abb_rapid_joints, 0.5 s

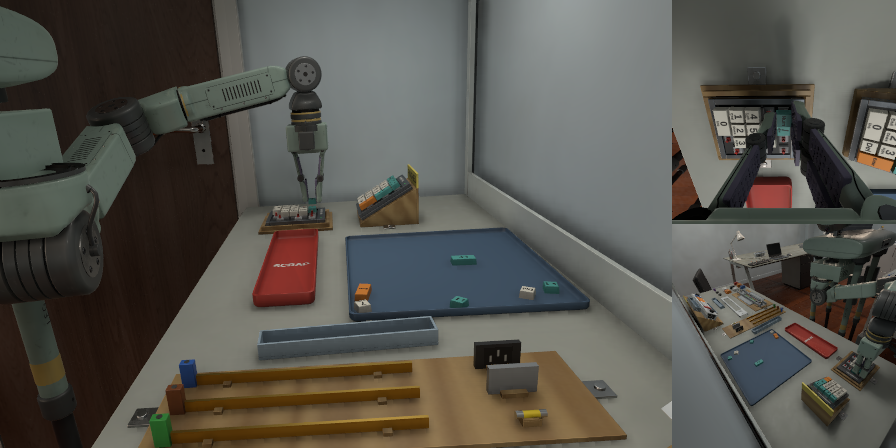R joints -96 110 81 84 71 100 -77, 568 426 61, 0 1 -100, 100 -7 0, 16. Torso joints 504. Base. Camera 561 -579 288, 5 96 -29, 100 -7 -6
MoveAbsJ [-96.2,109.8,80.9,84.1,71.3,100.3,-77.4], vmax, fine, tool0;
g_MoveTo 15.8;
Set_torso [503.7];
Set_base [0.0,0.0,0.0];

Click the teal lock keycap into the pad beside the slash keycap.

MoveAbsJ [-96.4,109.1,81.4,85.1,71.7,99.5,-77.8], vmax, fine, tool0;
g_MoveTo 26.0;
Set_base [0.1,0.1,0.0];
